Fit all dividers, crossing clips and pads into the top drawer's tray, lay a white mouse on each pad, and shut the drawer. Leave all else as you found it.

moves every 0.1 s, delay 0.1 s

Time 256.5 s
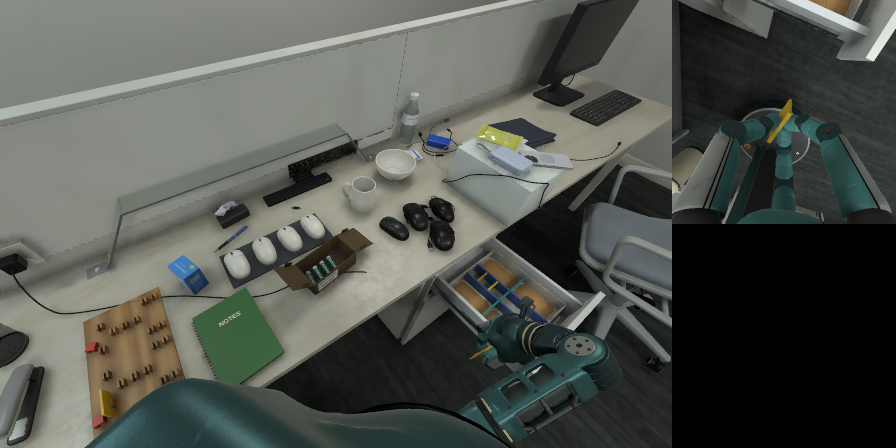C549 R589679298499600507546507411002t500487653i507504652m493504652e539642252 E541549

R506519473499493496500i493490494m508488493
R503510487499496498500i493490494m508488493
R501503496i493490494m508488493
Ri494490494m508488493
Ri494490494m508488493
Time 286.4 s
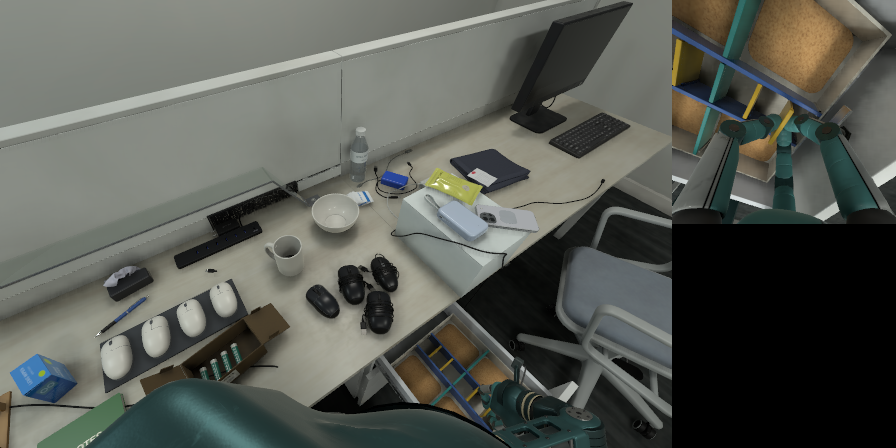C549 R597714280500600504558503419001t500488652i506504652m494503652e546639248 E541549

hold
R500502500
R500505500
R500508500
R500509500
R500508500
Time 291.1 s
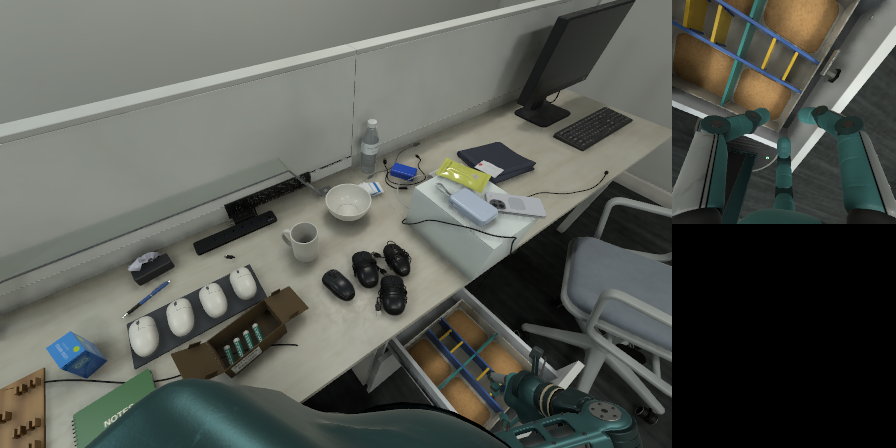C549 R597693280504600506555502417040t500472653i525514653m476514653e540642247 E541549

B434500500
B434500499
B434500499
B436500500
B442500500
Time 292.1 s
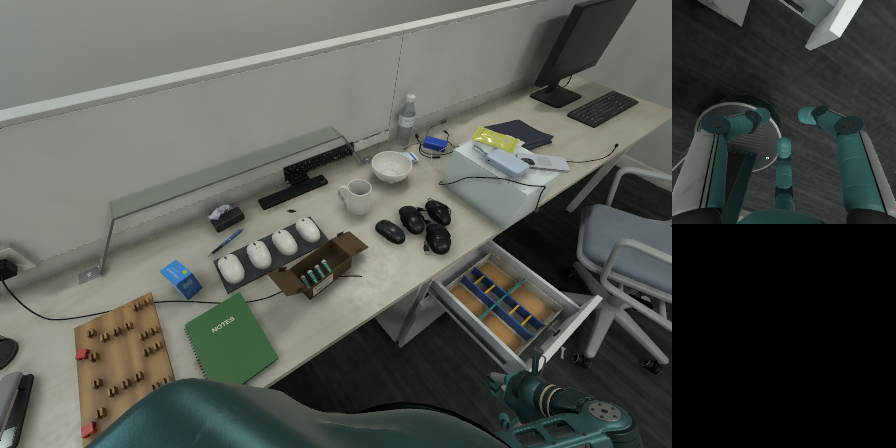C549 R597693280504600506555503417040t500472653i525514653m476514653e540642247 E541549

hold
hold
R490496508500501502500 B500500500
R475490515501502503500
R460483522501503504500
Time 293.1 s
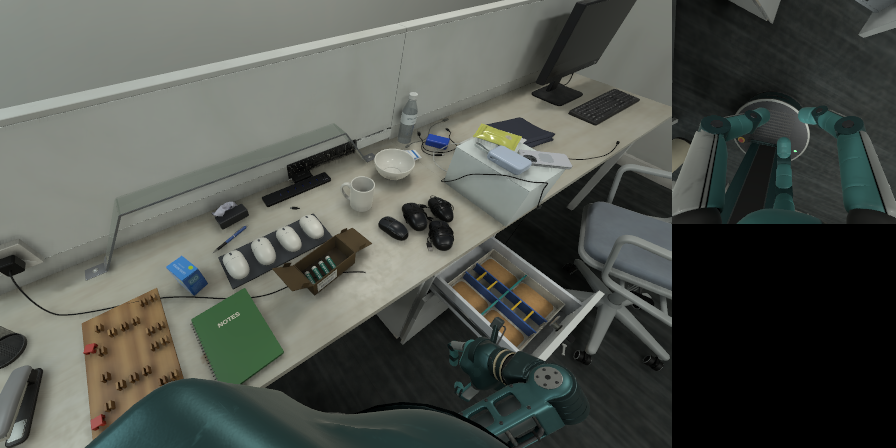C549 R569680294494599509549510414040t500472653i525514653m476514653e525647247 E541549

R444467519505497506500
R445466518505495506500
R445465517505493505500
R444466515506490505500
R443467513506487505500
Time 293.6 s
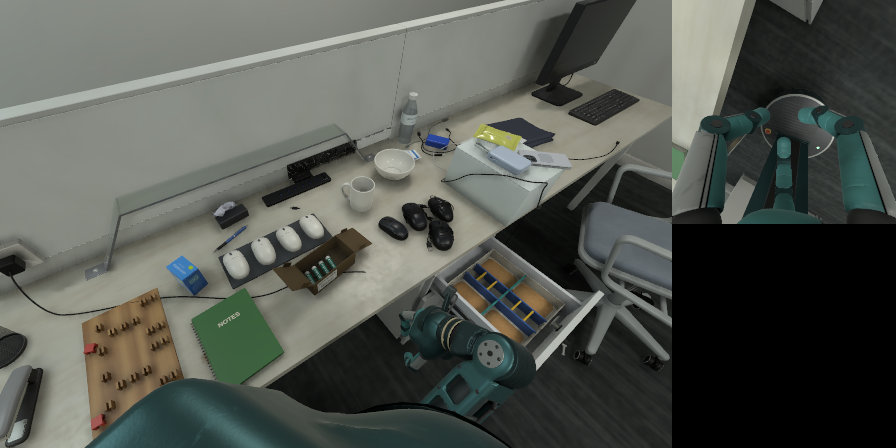C549 R539662305485598515554521418040t500472653i525514653m476514653e516648247 E541549

R442468511505484505500
R440470508505481505500
R438473506504479506500
R437478502503476506500
R436481499502473505500
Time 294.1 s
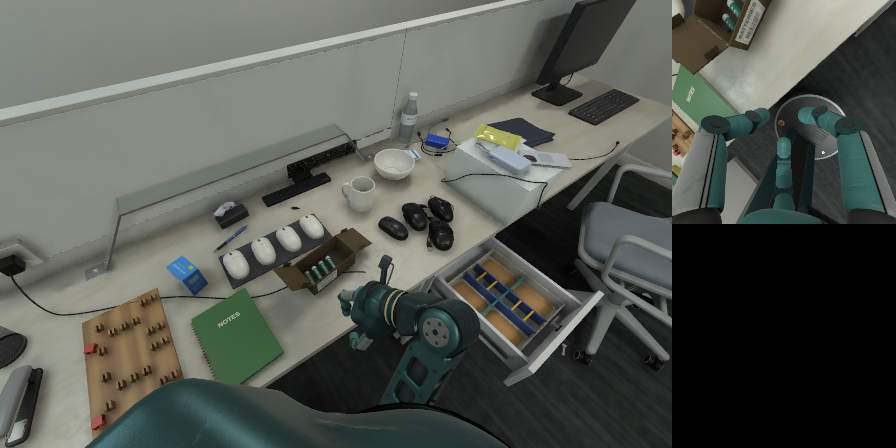C549 R503644309471594516576533444040t500472653i525514653m476514653e514647255 E541549

R435486496501472505500
R435490493501471505500
R435494489501470505500
R435498487501469505500
R435501486501470504500
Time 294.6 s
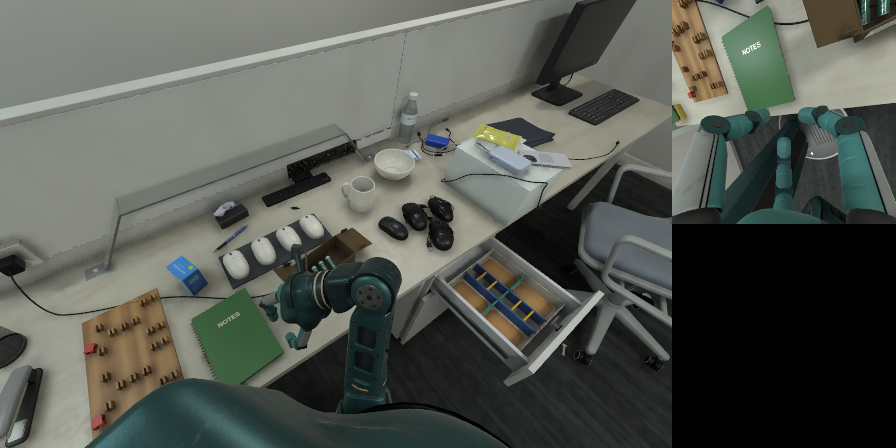C549 R471639305461592501591539485040t500472653i525514653m476514653e508646263 E541549

R435502484502470503500
R434503483504469503500
R434503482506469503500
R434502481508470502500
R434501479509471501500
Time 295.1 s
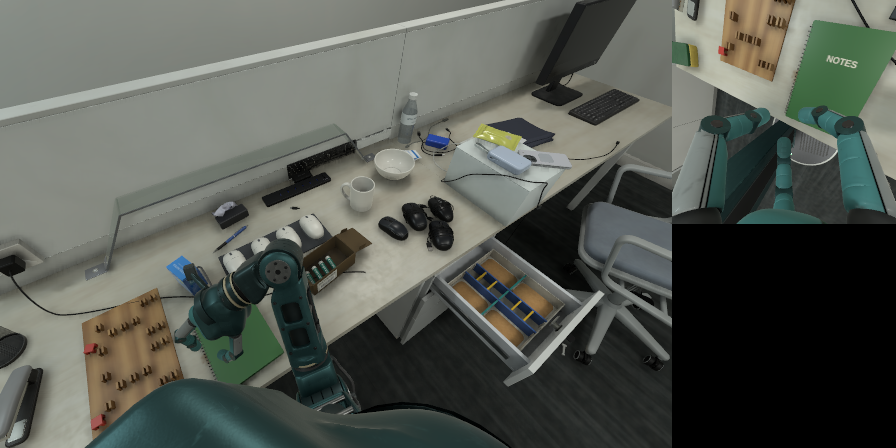C549 R436640295462591483583541538040t500472653i525514653m476514653e492642270 E541549

R434501477511472501500
R434503476512472501500
R436507474513474500500
R438512472515475500500
R442520470517476500500
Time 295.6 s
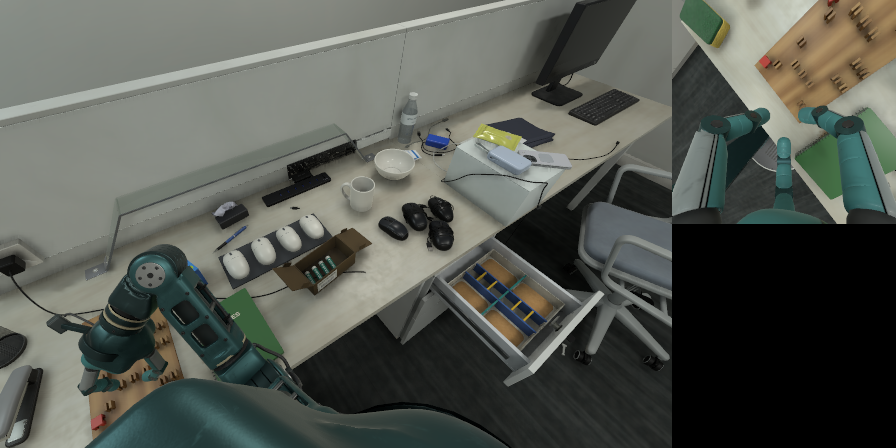C549 R402642282473595484551529581040t500472653i525514653m476514653e468632272 E541549

R448526470518477499500
R462529476516480498500
R477528485511484497500
R489523493506490496500
R497515498503495497500
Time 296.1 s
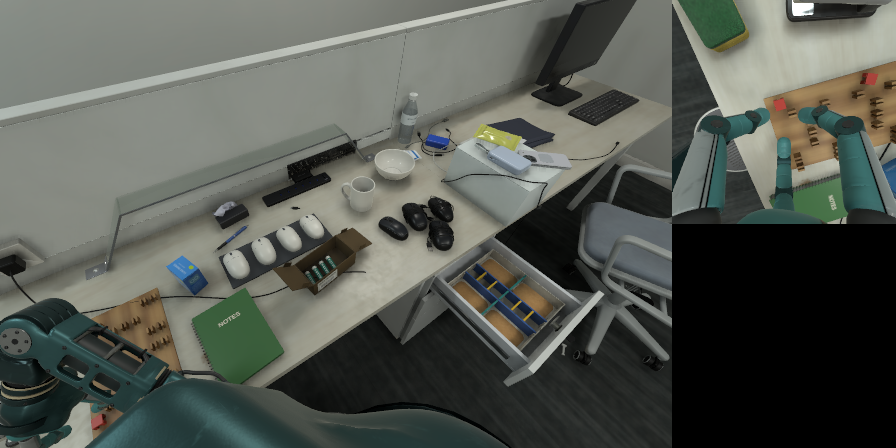C549 R380656270480598501516502599040t500472653i525514653m476514653e451624263 E541549

R500507501501498498500
hold
hold
hold
R499504500500498498500
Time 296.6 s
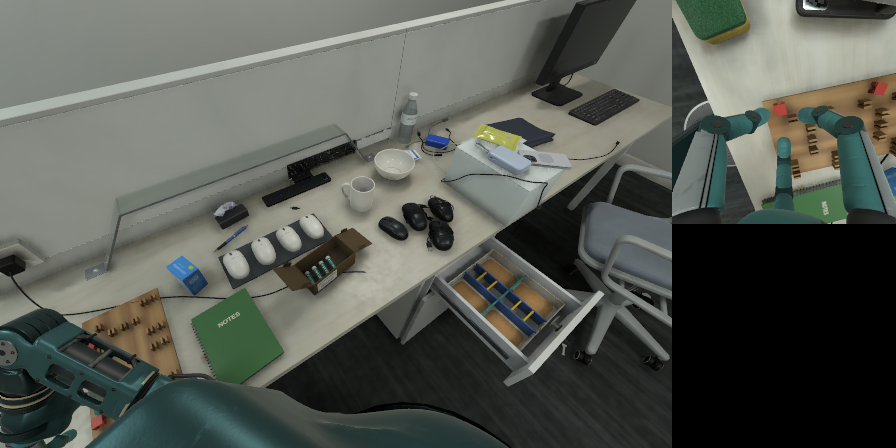C549 R379660269484599502512499599040t500472653i525514653m476514653e449622262 E541549

R498509500500495495500
R498512499500492492500
R498514499499491491500
R499514500499492492500
R500513500499495494500
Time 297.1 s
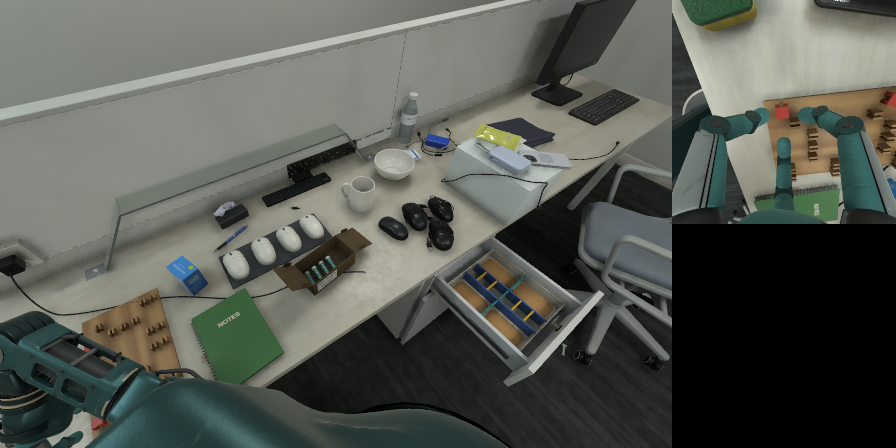C549 R378666269496600500500500600040t500472653i525514653m476514653e442613263 E541549

R501513499500497497500
R500513499
R500511500
R500508500
hold
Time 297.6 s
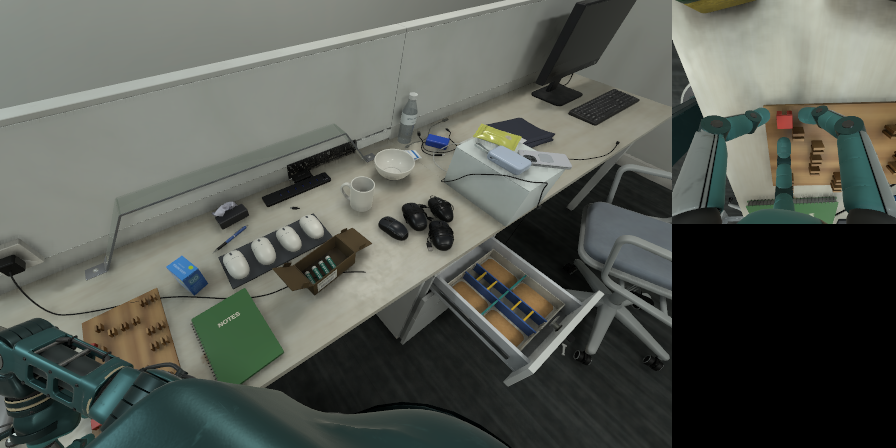C549 R378672269500600500496500600040t500472653i525514653m476514653e440611264 E541549

hold
R500500500t500503500i496498500m504498500
Rt500505500i495497500m505497500
Rt500505500i495497500m506497500
Rt500505500i494497500m506497500
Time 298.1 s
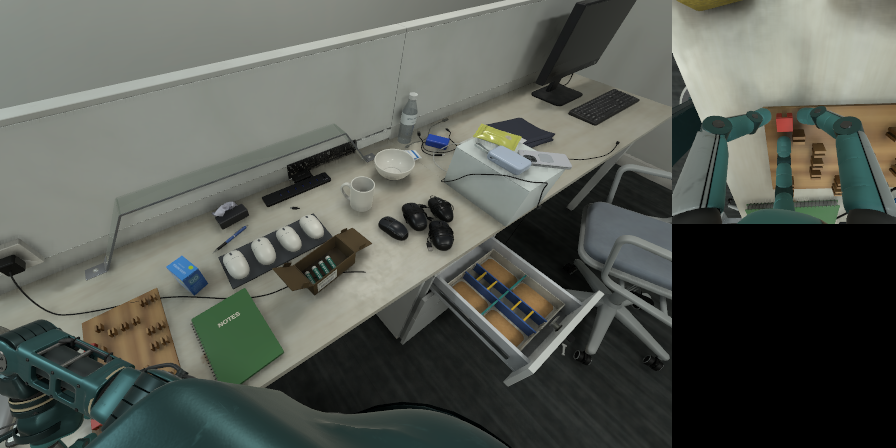C549 R378673269500600500496500600032t500476653i521512653m479512653e440611264 E541549

Rt500505500i494497500m506497500
Rt500505500i494497499m506497499
Rt500505500i494497499m506497499
Rt500500499i499499499m505497499
Rt500503499i497498499m501499500
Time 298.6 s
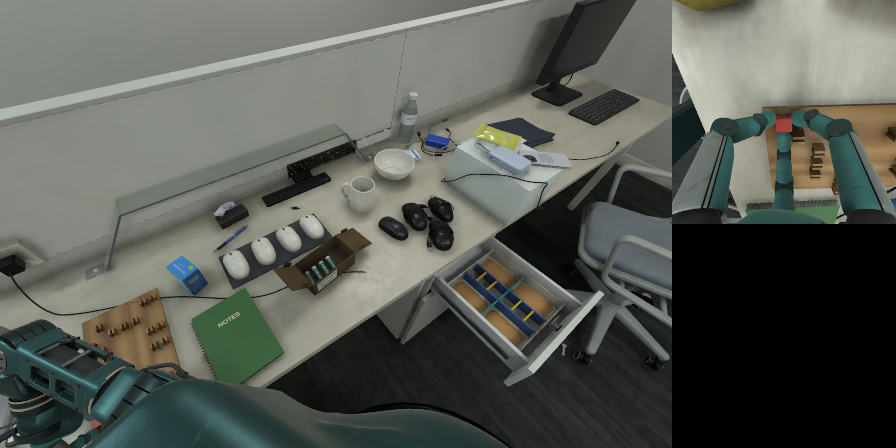C549 R378673269499600500496500600020t500481653i516509654m486508653e440611264 E541549

Rt500506497i493496496m505497497
Rt500510496i489493494m508496495
hold
Rt500508497i490494495
R500496500m506497497
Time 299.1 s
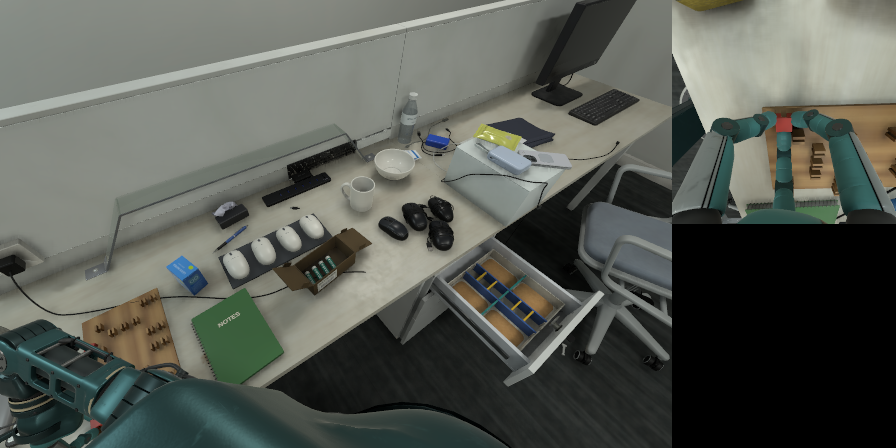C549 R378673269499600500496500600017t500481652i516509653m488507652e440611264 E541549

R500492500
R500488500
R500484500501500498500
R499480500504500493500
R498477499507500489500
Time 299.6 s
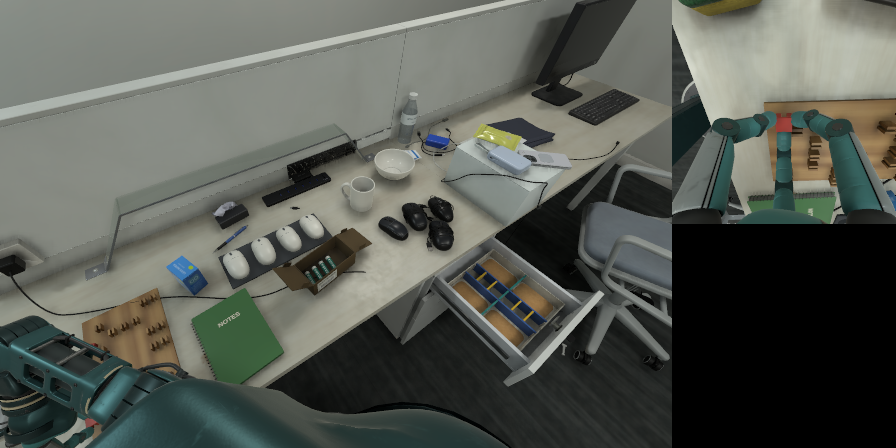C549 R378668269500600501496499600017t500481653i516509653m488507652e439610264 E541549

R499480498507500489500
R500485499505500491500
R500492500503500495500i491493496
Ri491493496
R501500500i491493496
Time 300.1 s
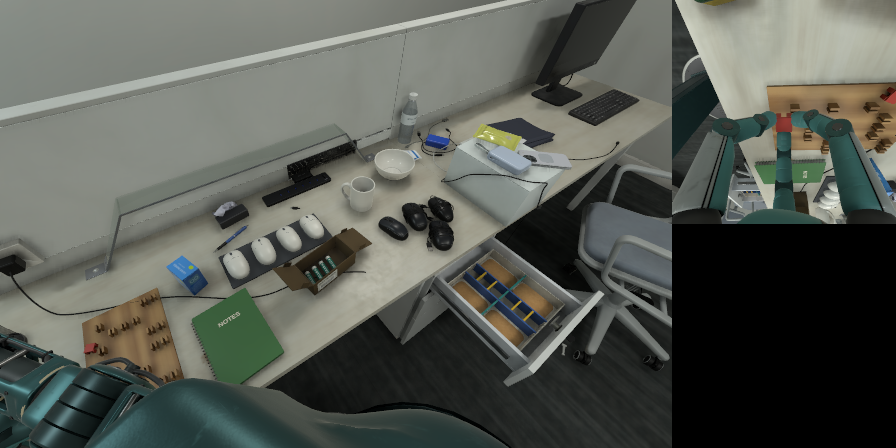C549 R378659269517598511495490599017t500481653i516509653m488507652e431597262 E541549

Ri491493495
Ri491493495
Ri491492495
Ri491492495
Ri491492495m505497498
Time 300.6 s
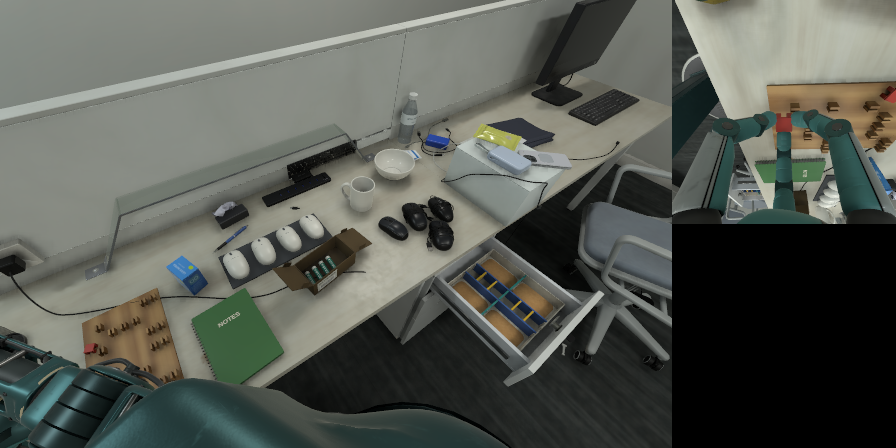C549 R378659269517598511495490599017t500481653i516509653m488507652e431597261 E541549

R499501499i491492495
Ri491492495
Ri491492495
Ri491492495
Ri491492495
R502496507500503499500i491492495
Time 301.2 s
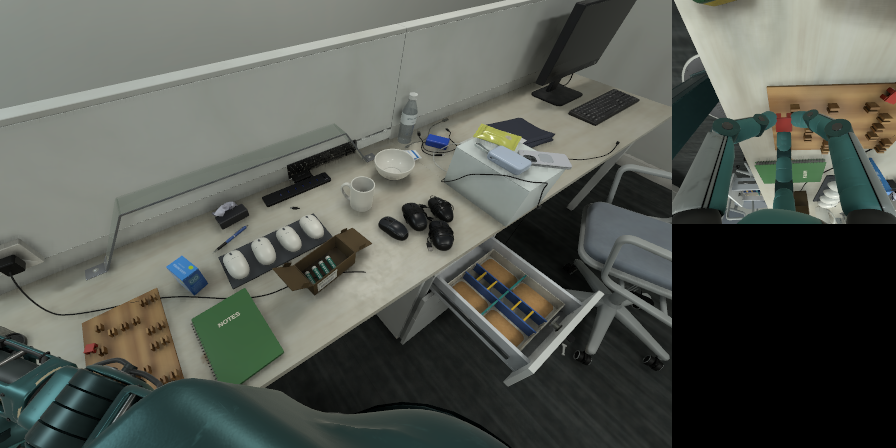C549 R378660268517598511495490599017t500481653i516509653m488507652e431596261 E541549

R506488518500509497500i491492495
R511479532499517495500i491492495
R518471545499525492500i491492495
R524469553498530490500i491492495
R529470555498531490500i491492495
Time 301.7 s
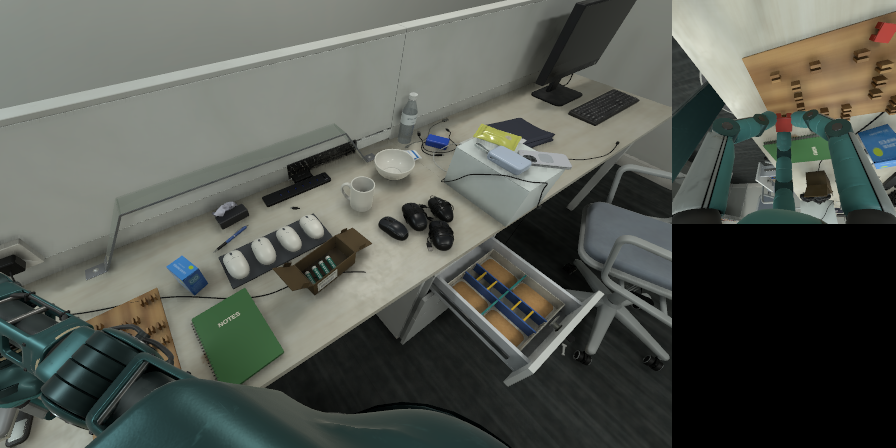C549 R384650284528596503524490597017t500481653i516509653m488507652e432592270 E541549

R534475554498530490500i491492495
R539480554497530491500i491492495
R543486552497530491500i491492495
R546492551497529491500i491492495m505497498
R549496548497528492500i491492495
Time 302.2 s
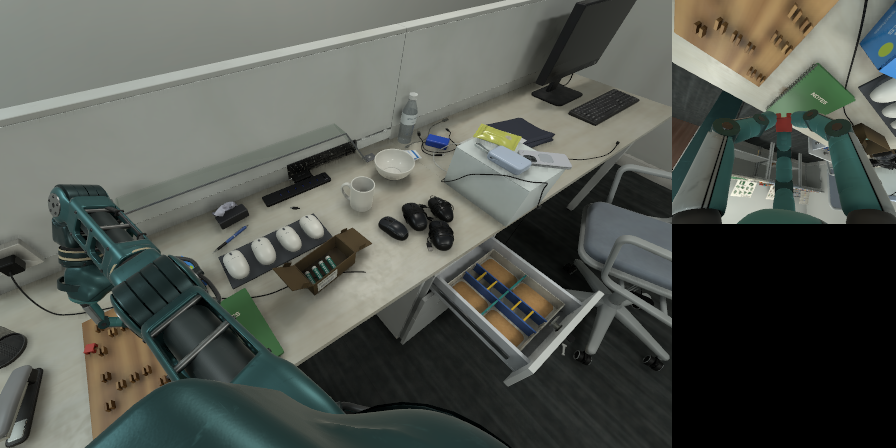C549 R407638315539588475574485566017t500481653i516509653m488507652e446584296 E541549

R552500545497527492500i491491495
R555503542497526493500i491491495
R557504539497525493500i491491495
R559505535497524494500i491491495
R561505532497523494500i491491495
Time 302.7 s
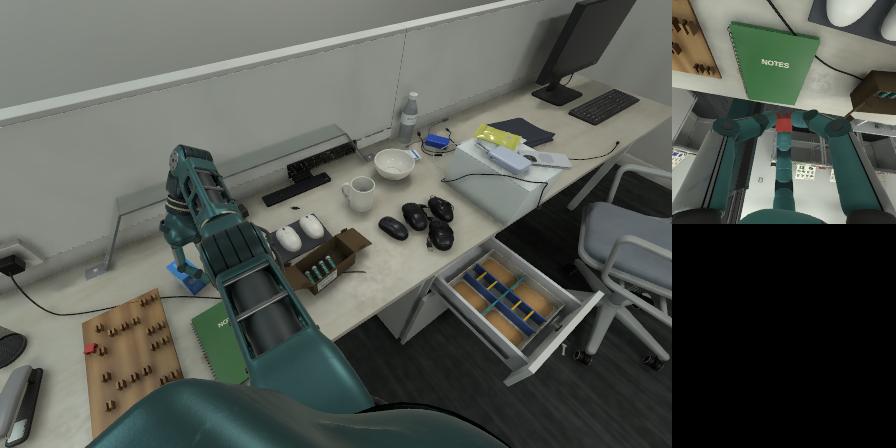C549 R437639337532581451594477524017t500481653i516509653m488507652e467588311 E541549

R563504530497522495500i491491495
R564503527497521496500i491491495
R566501524497520497500i491491495
R566499520498520498500i491491495
R567497517498519499500i491491495
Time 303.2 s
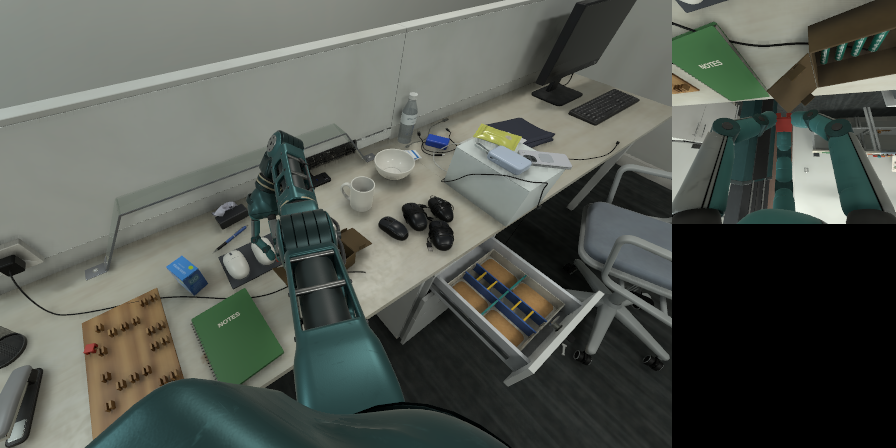C549 R472640350514576437595472487017t500481653i516509653m488507652e492590319 E541549

R568496514498519500500i491491495
R569495511498520501500i491491495m504498498
R569496507499520502500i491491495
R569496503499520503500t501508497i491491495
R570498498500520503500t501508497i491491495
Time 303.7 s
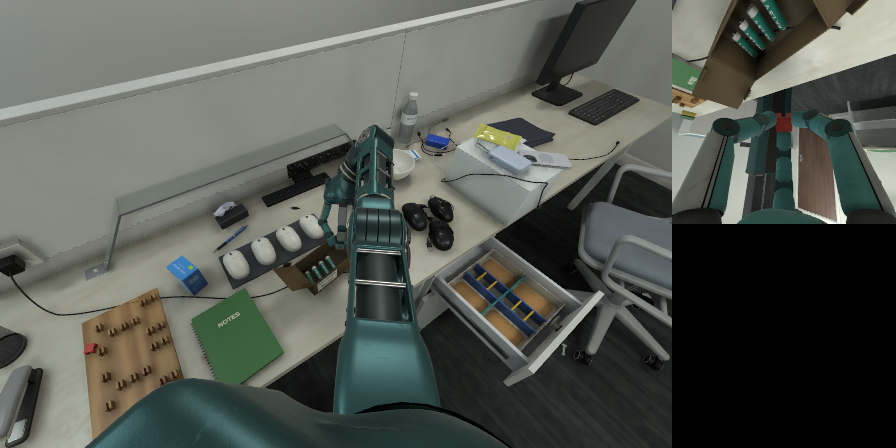C549 R508638355487574434585474454017t500481653i516509653m488507652e520589320 E541549

R570500494501520503500t501508497i491491495
R569502489501520503500t501508497i491491495
R567505483502521502500t501508497i491491495
R565510478502520501500t501508497i491491495
R561516473502519499500i491491495
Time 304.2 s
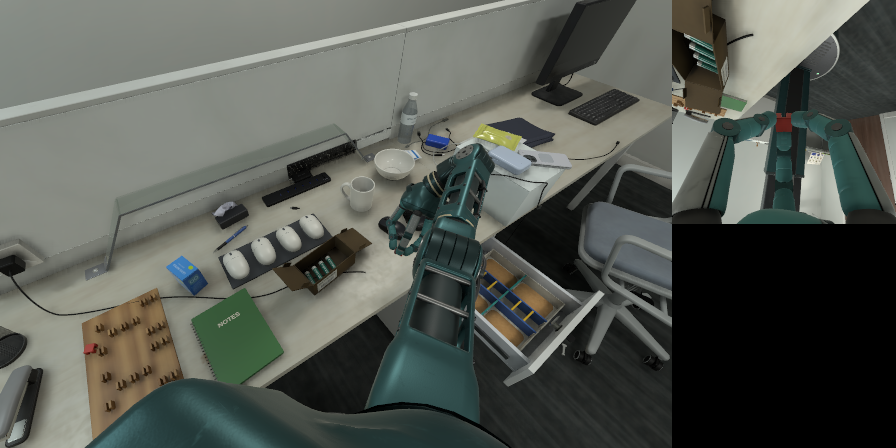C549 R544640349460575447562479424017t500481653i516509653m488507652e546596309 E541549

R557520469503519498500i491491495
R550528465504517496500i491491495
R544535463505516493500i491491495
R538542462506514490500i491491495
R533546462507512488500i491491495
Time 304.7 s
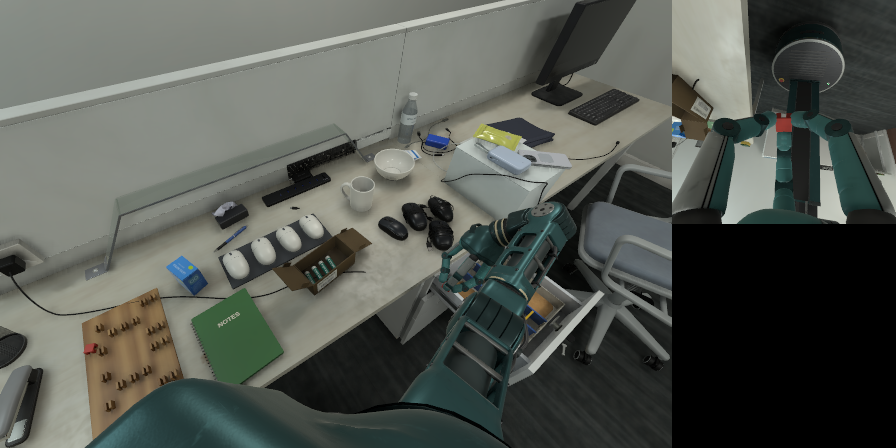C549 R568655333453581466535482408017t500481653i516509653m488507652e556610292 E541549

R528548463508511486500i491491495
R526550463509509483500i492491495
R524549463509508481500i492491495
R523546462508507480500i492491495
R519538465507505481500i492491495
